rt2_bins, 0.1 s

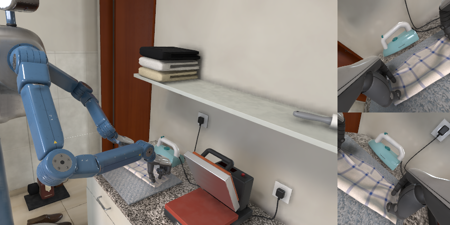R 619 -488 35, 5 1 -100, 99 16 5, 15, tips 21 40 176, 22 89 178, 9 62 106, -14 57 94, -31 55 85. L 572 -217 35, 5 1 -100, -99 -15 -5, 15, tips 21 -40 176, 22 -90 178, 9 -62 106, -14 -57 94, -30 -55 85. Camera -137 -1450 862, 61 72 -33, 78 -62 7

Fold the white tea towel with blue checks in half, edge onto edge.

0 129 128 128 128 128 128 211 128 127 128 128 129 128 128 128 128 128 128 128 128 128 128 129 128 128 127 129 128 208 128 129 128 128 128 128 128 128 128 128 128 128 128 128 128
